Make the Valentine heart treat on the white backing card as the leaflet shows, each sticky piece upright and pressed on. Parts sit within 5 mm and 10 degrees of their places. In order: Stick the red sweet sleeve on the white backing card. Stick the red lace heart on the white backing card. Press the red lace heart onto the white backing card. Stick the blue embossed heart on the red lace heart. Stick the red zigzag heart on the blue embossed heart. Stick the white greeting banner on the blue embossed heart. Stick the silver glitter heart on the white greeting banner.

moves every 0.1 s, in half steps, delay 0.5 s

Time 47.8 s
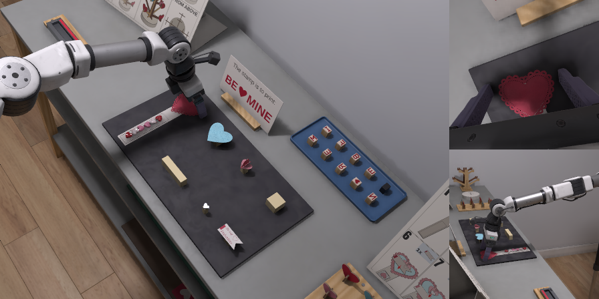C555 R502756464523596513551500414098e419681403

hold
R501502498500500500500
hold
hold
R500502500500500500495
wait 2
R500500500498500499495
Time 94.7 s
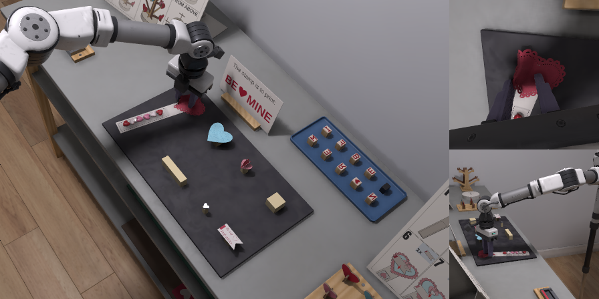C555 R497755463490599507582512444032e425668422

R500504500496482492500
R500504500498488496500
hold
R499502502500498500500
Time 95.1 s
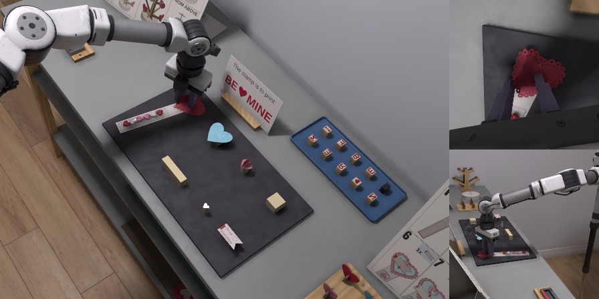C555 R496755463494600503587507451032e423669423

hold
R499502502500500500497
hold
hold
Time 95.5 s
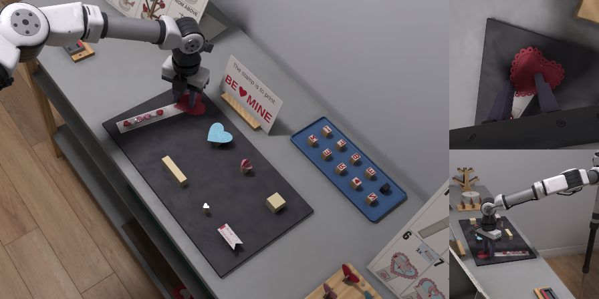C555 R496756462499600500592500462032e420668424

hold
hold
R500502500500500500497
hold
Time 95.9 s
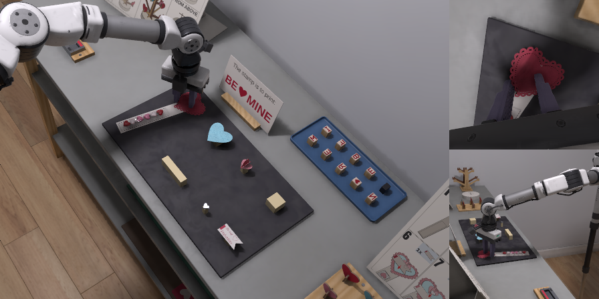C555 R496756462500600500593500462032e420668424

hold
hold
hold
R500502500504500508497
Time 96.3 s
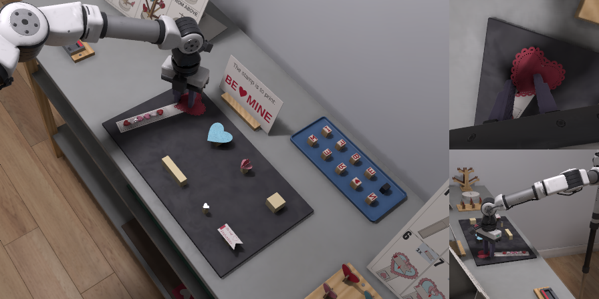C555 R496756463500600500593500462029e420668424

R500500500507500515500
R501500498507500518500
R501500498507500518497
R501500498506500519500
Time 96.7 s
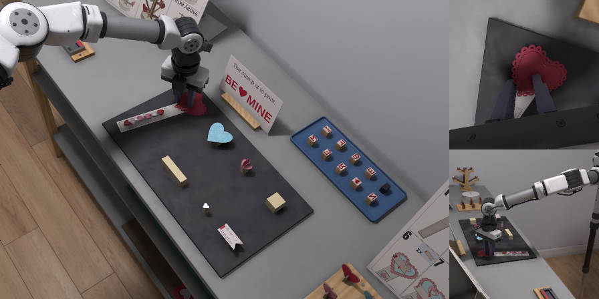C555 R496756463500600500593500462026e420668425

R500498500506500519497
R500498500509500519500
R500498500508500516500
R501498498504502511500
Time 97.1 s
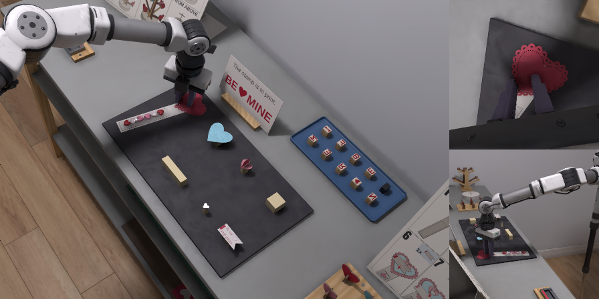C555 R496755463492600503592509462023e425668423

R500500500
hold
hold
R500502500498500493497e484502511
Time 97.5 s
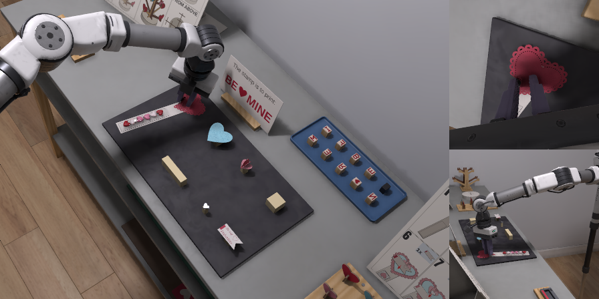C555 R496754463478597508590523463017e433669419

R499504502496498489496
R499504502495498486500
R499504502494500488500
hold
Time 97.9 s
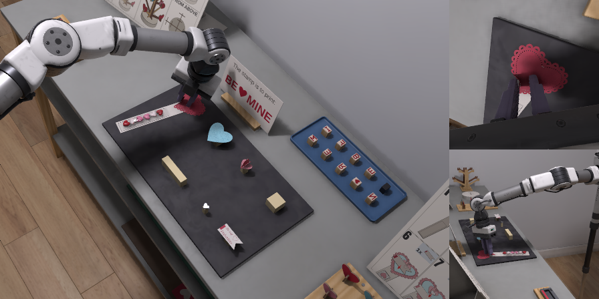C555 R496754462474596510589528463017e435670417

R500502500500500497497
hold
hold
R500500500
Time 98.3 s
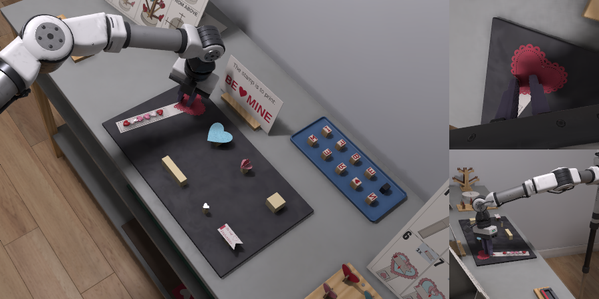C555 R496755463480598508591521463017e431669420

hold
hold
R500500500496500492509
R500500500493498482511
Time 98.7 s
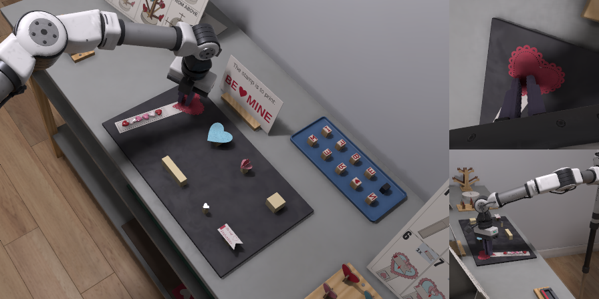C555 R496755463484598507591518463010e429669421

R500498503491488481500
R502498504493478485500
R502500504497468490500
R499500504499464494500
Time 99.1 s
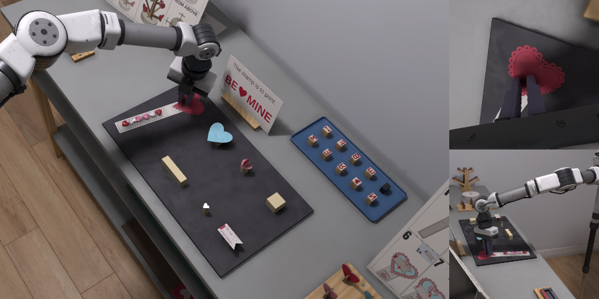C555 R496755463484598507591518463010e429669421

R499500504499462494500
R498502506501462496500
R498502506500462497500
R498500506500464500500
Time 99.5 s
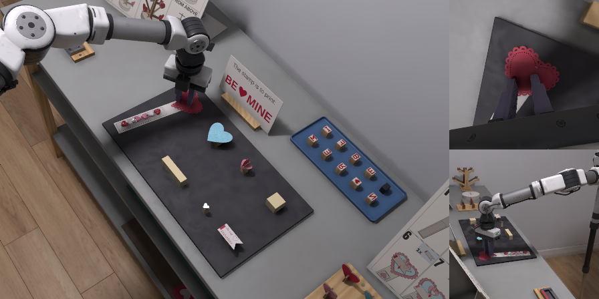C555 R496755463495600501595505470021e423669424

R497502508500464500500
R496502505500466500500
R498500503500478500500
hold
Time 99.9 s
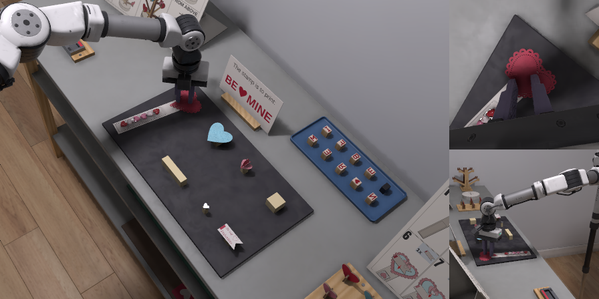C555 R496755464499600500600501497021e421668424

R500500500500498500500
hold
hold
R500500500498500509500
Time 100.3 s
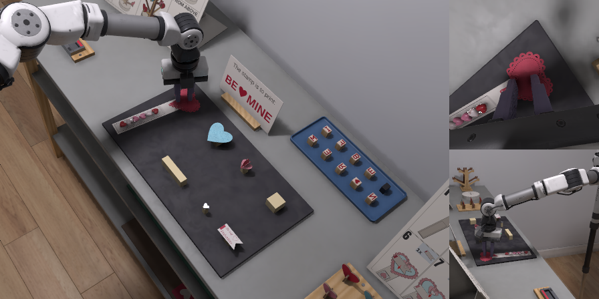C555 R496755465500600500597500524021e421668424

R500502500495502516500
R501504498496502519500
R500502500495500516500
R500500500497500510500
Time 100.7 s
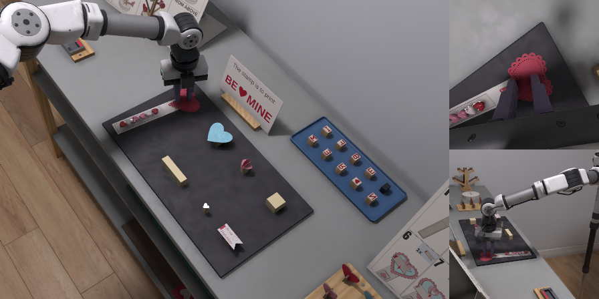C555 R495755465500600500596500528021e421668424

hold
hold
R500502500500500500506
hold
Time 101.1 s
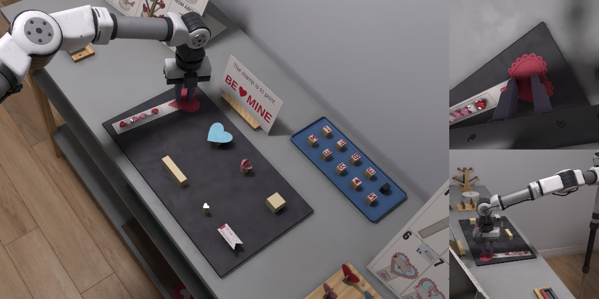C555 R495755465491600498596510527021e427671422

hold
R500500500
hold
hold
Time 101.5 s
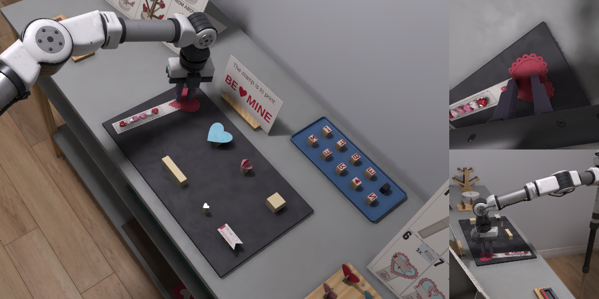C555 R495755465486599496595514527021e431673420

R500500500500500500505
hold
hold
hold
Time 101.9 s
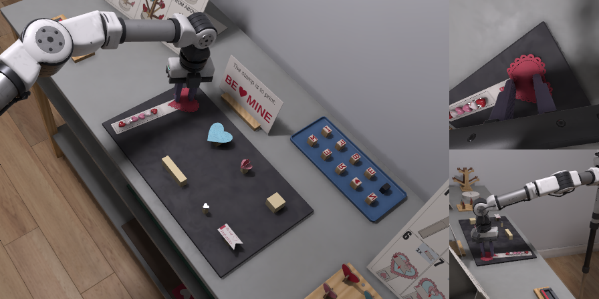C555 R495755465486599496595514527027e431673420

R497498500501498496500
R497496500503498492500
R496494499502496491500
R497496498502496491500
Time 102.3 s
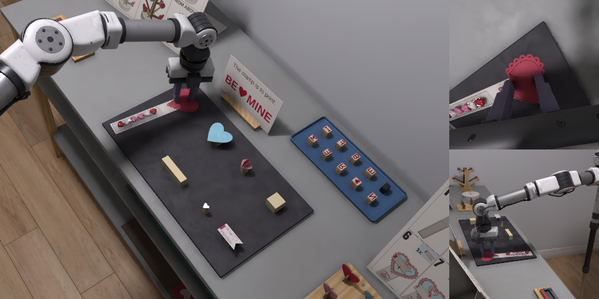C555 R495755465486599496595514527032e431673420

R496498499502496491500
R496498499504496491500
R496498499504494491500
R496498499502496491500
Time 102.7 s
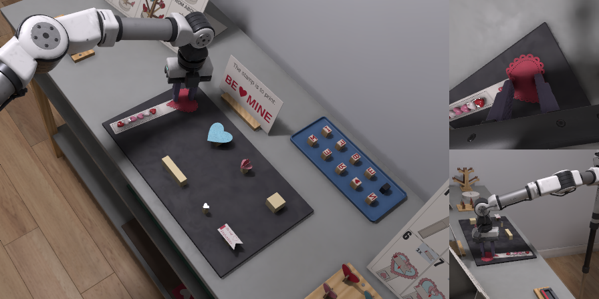C555 R495755466489599497595512528032e428671421

hold
R498500499
hold
R500500500500498500500
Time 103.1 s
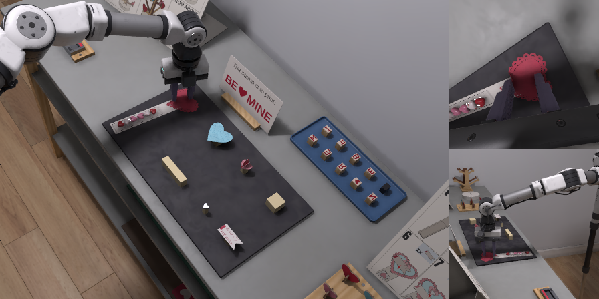C555 R494754465496600499595505531032e422667424

hold
hold
R497502500500498500500
R497504500500496500500
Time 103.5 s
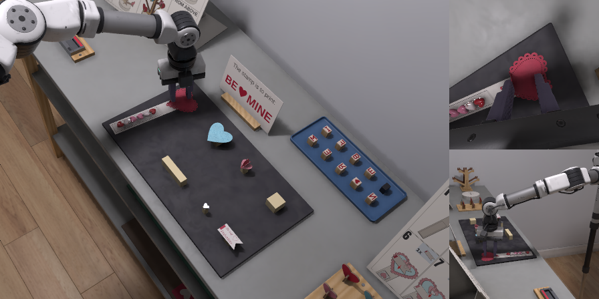C555 R494754465499600500595501532032e419666425

R494506501500494500500
R493508502500492500497
R494506505500492500496
R494504505500494500500
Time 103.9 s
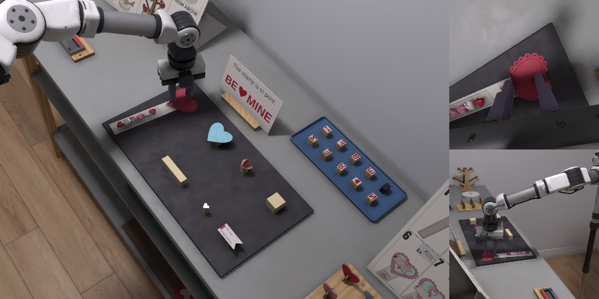C555 R494754465499600500594501533032e419666425

R496504505500494500500
R498502506500494500500
hold
R499500502
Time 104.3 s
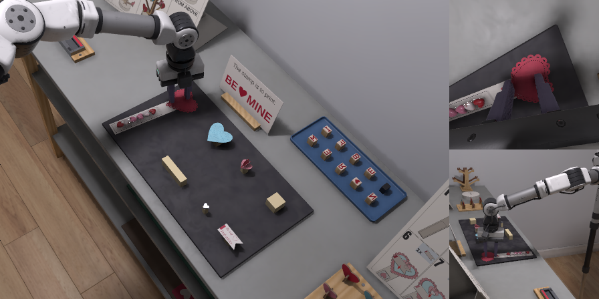C555 R493755465500600500593500537032e418666425

hold
hold
hold
hold
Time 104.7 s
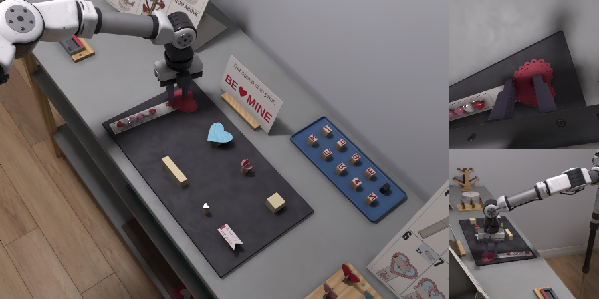C555 R492756466500600500591500542028e418667425

R500500500500502500497
hold
R496500499
R494498498500500500497
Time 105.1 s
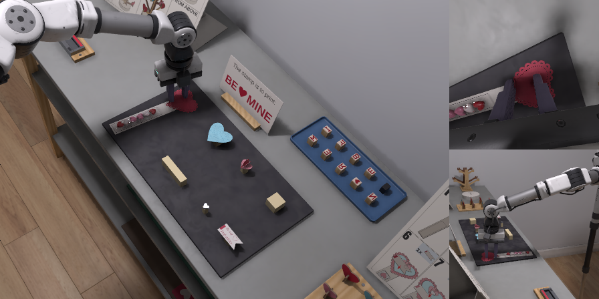C555 R492756467500600500591500542028e418667425

R492498497
R492500497500500500497
hold
R498500499500500500497
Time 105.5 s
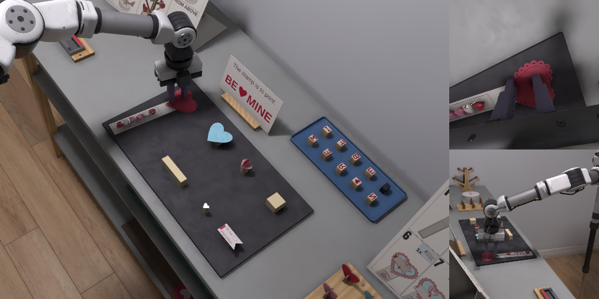C555 R492756467500600500591500541025e418667425

hold
R500500500500500500497
hold
R500502500500500500497
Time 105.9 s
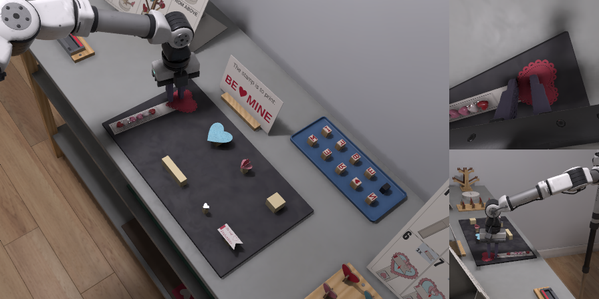C555 R490755466500600500591500541019e416666426

R498502499
R498502499500500500497
hold
R500500500500500500505
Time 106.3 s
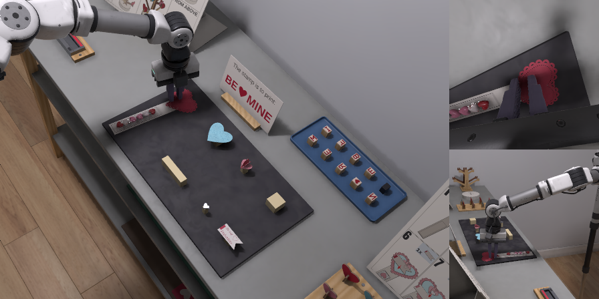C555 R490755466500600500591500541013e416665426

hold
hold
hold
hold
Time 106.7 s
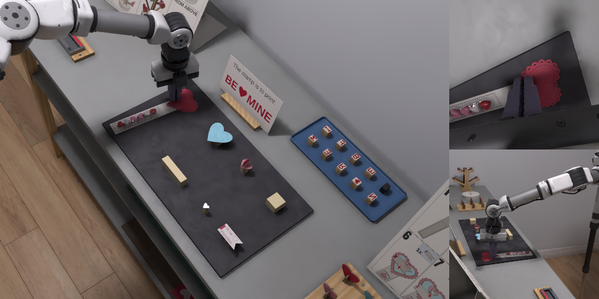C555 R490756466500600500591500541003e416665426

hold
R500500500500500500497
hold
hold
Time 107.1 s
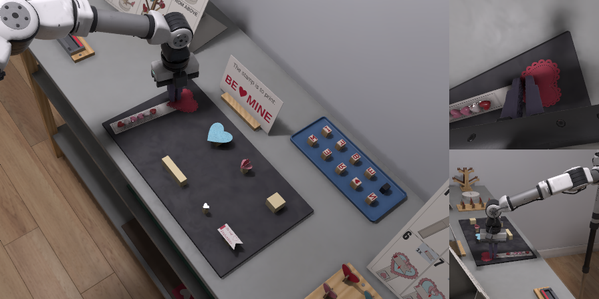C555 R490756466500600500591500541007e416665426

hold
hold
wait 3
R500498500
R500494500
